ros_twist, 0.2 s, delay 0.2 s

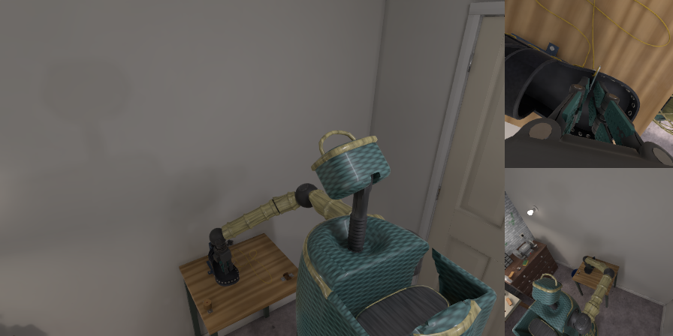R 754 176 97, 4 -13 -99, -96 -26 0, 12. Camera -470 522 1313, 82 -35 -45, -42 -91 -5

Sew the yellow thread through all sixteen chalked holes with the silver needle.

twist: {linear: {x: 0.001, y: -0.007, z: 0.044}, angular: {x: -0.17, y: -0.06, z: 0.00}}
gripper: {position: 0.012}
